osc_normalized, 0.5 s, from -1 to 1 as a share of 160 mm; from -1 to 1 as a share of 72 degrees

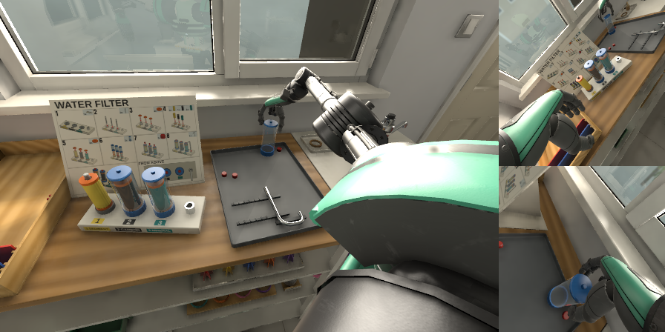R 539 -663 141, 0 -1 -100, 99 11 0, 67, tips 14 6 124, 24 88 126, 6 88 125, -10 41 66, -22 40 59. L 496 154 261, -1 0 -100, -58 81 0, 50, tips 15 -14 124, 21 -79 125, 4 -79 125, -12 -80 122, -27 -82 109. Base. Head -45 37. Camera 93 -62 541, 52 -57 -64, -71 -70 5

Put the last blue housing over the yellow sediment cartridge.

[0.000, 0.000, 0.000, 0.000, 0.000, 0.000, 0.25, 0.010, 0.115, -0.007, -0.003, -0.069, -0.006, 0.000, -0.077, -0.008, 0.000, 0.000, -0.013, 0.005, 0.000, -0.011, 0.000, 0.000, 0.000, 0.000, 0.000, 0.000, -0.05, 0.000, 0.000, 0.000, 0.000, 0.000, 0.000, 0.000, 0.000, 0.000, 0.000, 0.000, 0.000, 0.000, 0.000, 0.000, 0.000, 0.000, 0.000, 0.000, 0.000]
